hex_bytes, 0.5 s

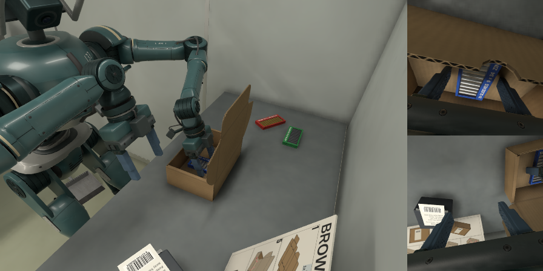R -120 396 417, 31 94 -14, 43 -1 90, 78. L 25 578 604, 31 94 -15, 44 0 90, 80. Base. Camera 596, 2 60 80, 100 -3 0

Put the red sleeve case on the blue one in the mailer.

8008008008008008004AF78180856F80080080046C800800800
